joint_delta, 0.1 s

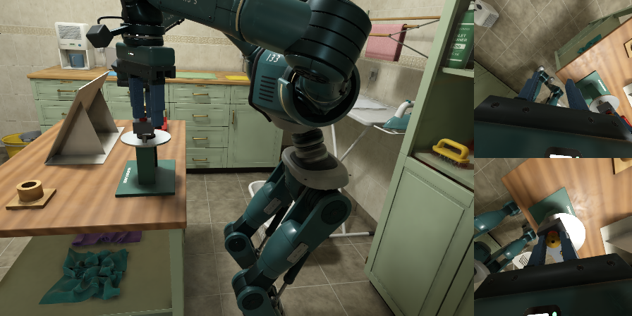R joints 131 -1 -133 80 -36 66 156, 474 10 236, 0 1 -100, 97 -23 0, 27. L joints 131 61 -111 102 111 -100 78, 422 318 315, 1 0 -100, 62 -79 1, 52. Torso joints 381. Base. Camera 353 859 469, -17 -90 -40, -99 16 6

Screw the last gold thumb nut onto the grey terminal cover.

R513483471495539497635515 L500500500499500500500500 B500500500
